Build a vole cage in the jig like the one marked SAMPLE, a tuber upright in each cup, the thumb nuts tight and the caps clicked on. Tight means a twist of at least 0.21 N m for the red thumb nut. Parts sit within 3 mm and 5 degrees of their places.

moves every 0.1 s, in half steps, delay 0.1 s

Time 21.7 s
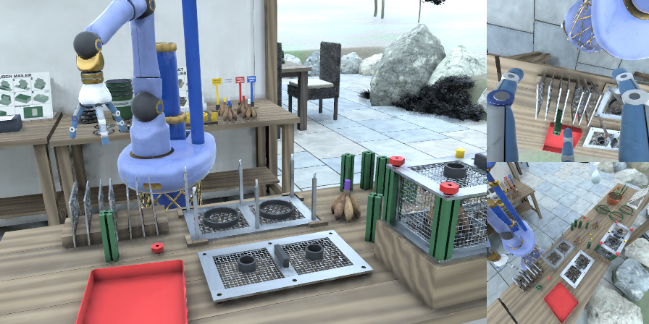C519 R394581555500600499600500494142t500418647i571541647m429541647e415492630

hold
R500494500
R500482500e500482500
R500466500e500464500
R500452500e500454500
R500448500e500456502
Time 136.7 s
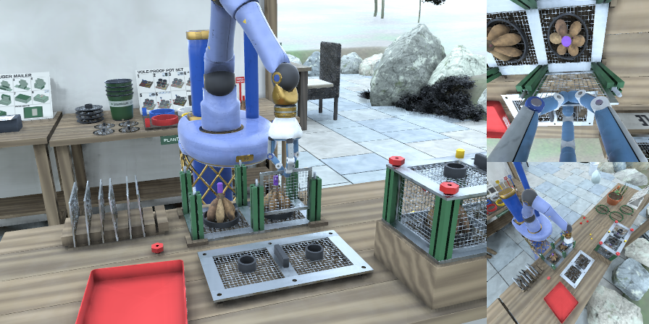C519 R527605529501599490595496469001t500494646i506503646m489506647e488485580

R500538500m515490491
R500530500
R500518500
hold
hold
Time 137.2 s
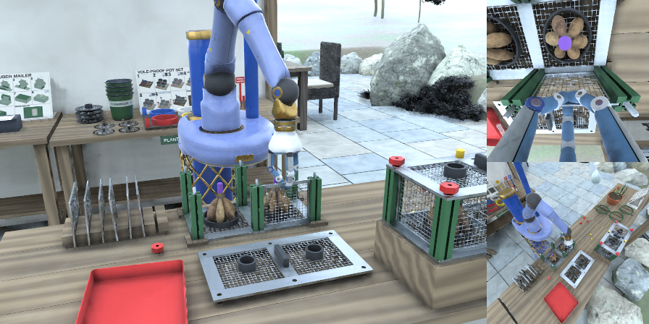C519 R527613529501599489595496469001t500494646i506503646m490506647e491489575

Rt500508496i490495494m511492494
Rt500503499i497498498m504497498
Rt500499500i501500500m499500500
Rt500499500i501501500m499501500
Rt500498500i501501500m499501500
Rt500498500i502501500m498501500
Rt500493500i505503500m496503500
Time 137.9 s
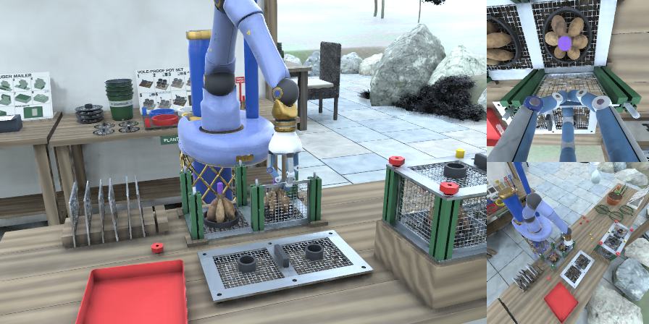C519 R527613529501599489595496469005t500491647i509504646m487507648e491489575

Rt500490500i507505500m495503499
Ri505504500m498501499
Rt500496500m500499499
Rt500501500
Rt500501500m501499500
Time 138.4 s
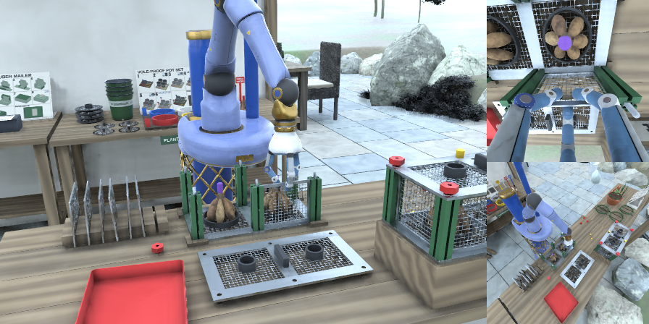C519 R527613529501599489595496469019t500482647i515508646m484509647e491489575

hold
hold
R494472501500504500500
R482446500500510500500
R448442503502524500500
R412454504504540498500
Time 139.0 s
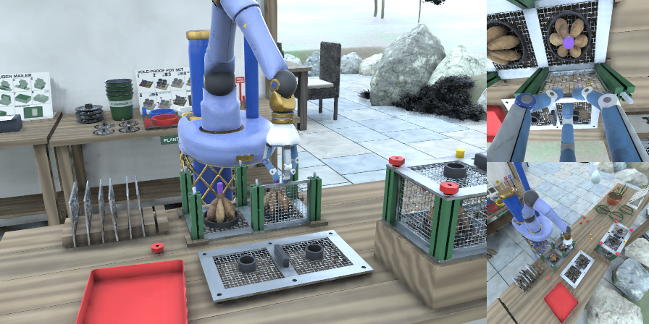C519 R524606529500599489593496465018t500483647i515508646m485508647e489486579

R392466502504548498500
R388476503502548500500
R386482503502550500500
R384484505502550500500
R384484505502550500500
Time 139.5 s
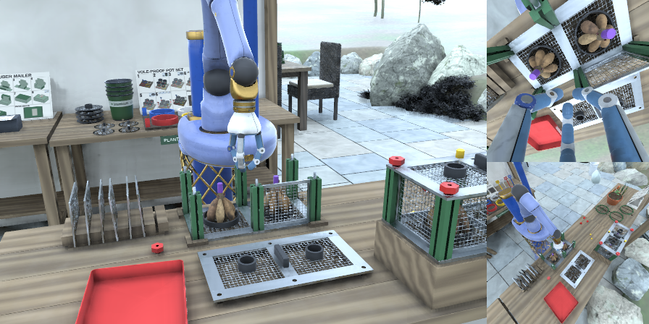C519 R496599530498600492570495428018t500483647i515508646m485508647e479479589

R386486505502548500500
R386486503502548500500
R384488503502550502500
R384488503502550502500
R386490503500548502500
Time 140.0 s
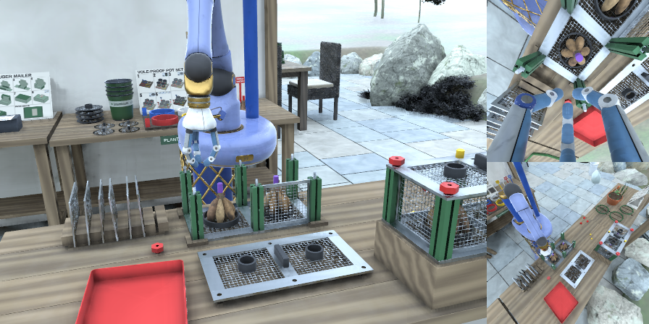C519 R465595531496600495532496405018t500483647i515508646m485508647e472477594

R386490503500548502500
R386492505500548502500
R384494503500550504500
R386496503498548504500
R406500503498540504500
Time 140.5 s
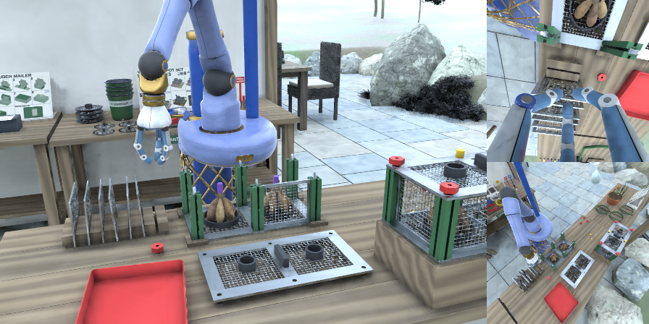C519 R435593532493600498488497401018t500483647i515508646m485508647e464479592

R430506503498530502500
R462506502500516502500e481508494
R486502501500506502500
hold
hold
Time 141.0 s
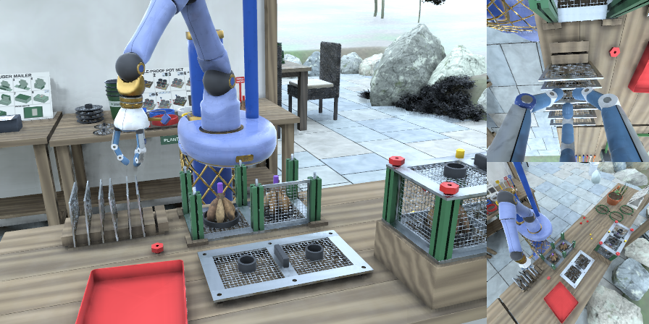C519 R422594532492600498469496405018t500483647i515508646m485508647e458481589

hold
hold
R504528498
R507558493
R507570493
R506564495
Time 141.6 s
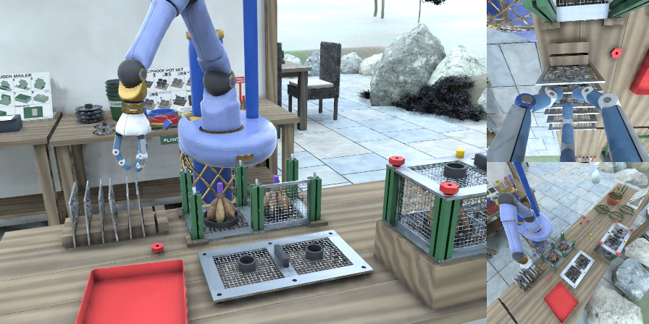C519 R423600532492600498469496405018t500483647i515508646m485508647e457483586

R504554500
R502542498
R500524500
hold
R500500500
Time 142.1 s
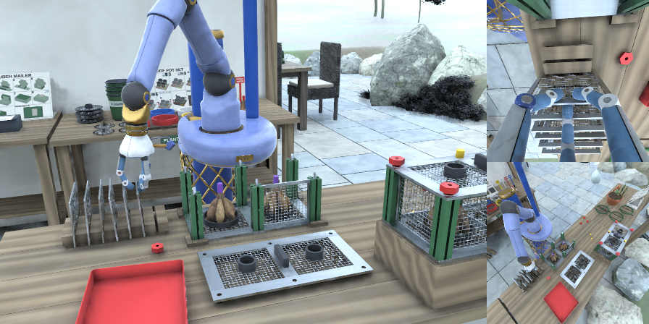C519 R424612531492600498470496405018t500483647i515508646m485508647e455489579

Rt500503500i498499500m503499500
R500500500t500505500i496498500m504498500
Rt500505500m505498500
Rt500505500i496498500m505497500
Rt500505500i496498500m505497500
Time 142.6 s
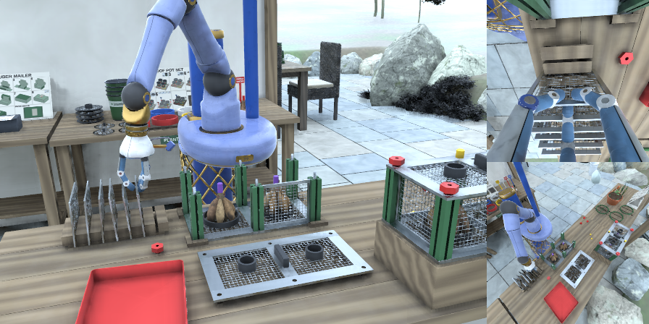C519 R424612531491600498470496405011t500487647i512507647m488507647e455489579

Rt500505500i496498500m500500499
Rt500500499i495497500m500500499
Ri494497500
Ri494497499
Rt500505499i495498497m506496497
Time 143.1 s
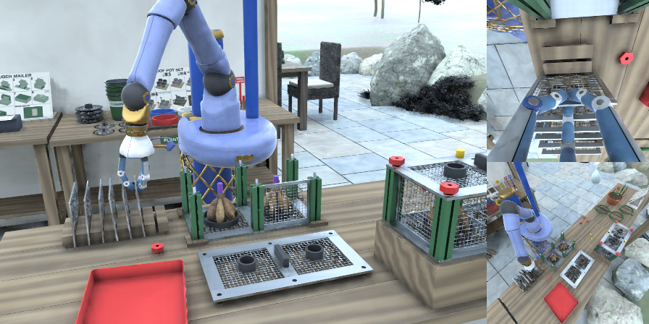C519 R424612531491600498470496405006t500490646i508504648m488507647e455489579

Rt500510497i491496493m512493494
R500496500t500513495i487494490m516491491
R500474500
R500448500
R502430500
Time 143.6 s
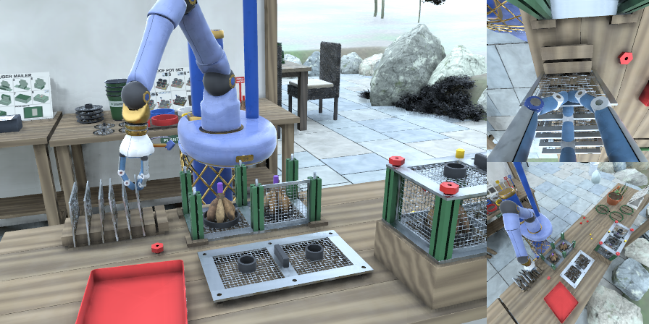C519 R424611531492600498470496405001t500494646i506503646m489507647e455488580

R504420500
R514408497i487493492
R526400496502494500500
R547404489502470498500
R565414484502444496500
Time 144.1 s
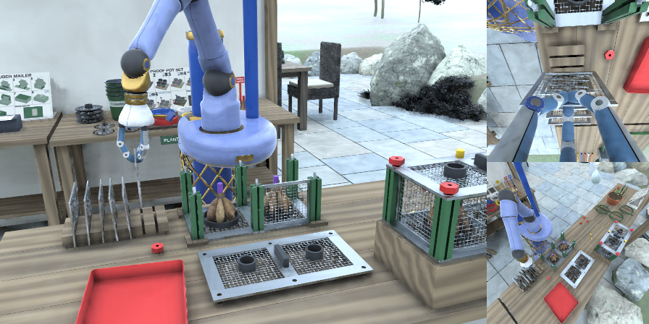C519 R426589531491600498471495404001t500494646i506503646m489507647e462479591

R583434482504428496500
R596452479502422498500
R604468476502420498500
R608480476502420498500
R608488476500422498500
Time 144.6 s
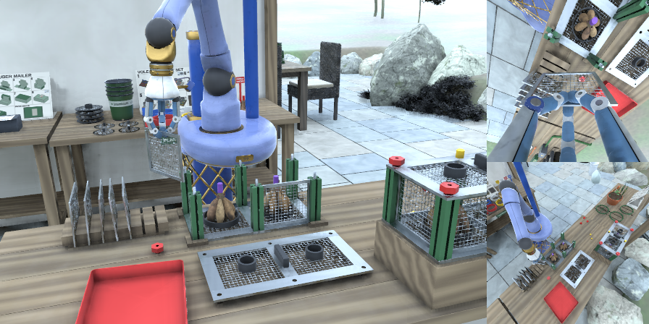C519 R448573526495600495532497405001t500494646i506503646m489507647e469475600

R610494475498422498500
R610498475498422498500
R606502476498424498500
R587510482498436498500
R563520488498452498500
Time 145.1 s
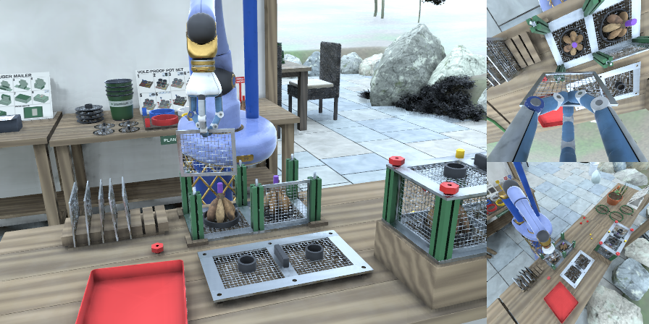C519 R477571519500600492586496449001t500494646i506503646m489507647e473475598

R533530493498474498500
R512536497
R500524500
hold
R498500500
